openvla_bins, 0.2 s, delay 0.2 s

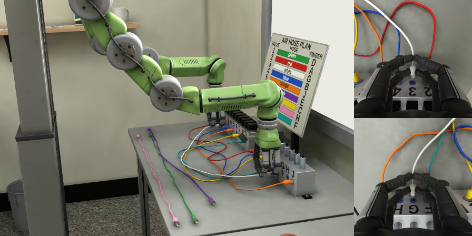R 282 172 1452, 3 96 28, -21 -27 94, 0, tips 18 -7 144, 18 6 143, -18 11 145, -18 -12 145. L 165 28 1964, 3 96 28, -21 -27 94, 0, tips 19 7 144, 18 -6 143, -18 -11 145, -18 11 145. Base. Camera 1429, -4 -96 -28

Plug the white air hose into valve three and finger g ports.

128 128 128 128 128 128 0 128 128 128 128 128 128 128 128 128 128 128 128 128 128 128 128 128 128 0 128 128 128 128 128 128 128 128 128 128 128 128 128 128 128
